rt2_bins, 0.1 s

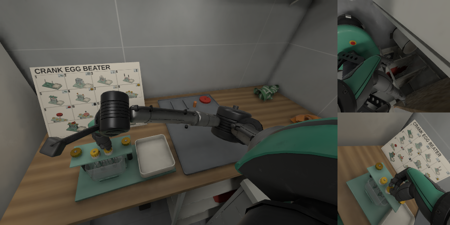R 415 -44 998, 2 0 -100, 98 19 2, 0, tips 14 40 123, 24 56 125, 5 50 121, -10 40 62, -21 39 56. L 274 231 694, 37 -91 18, -12 15 98, 96, tips 15 12 123, 21 -106 124, 4 -106 125, -13 -107 122, -28 -104 102. Base. Head -34 36. Camera 106 -49 1352, 62 -45 -64, -56 -83 4

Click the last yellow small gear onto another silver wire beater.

0 128 128 132 128 128 127 255 127 124 129 128 131 129 128 131 129 128 128 128 128 128 128 128 128 128 128 128 128 0 128 128 128 128 128 128 128 128 128 128 128 128 128 128 128 128 128 128 128 128
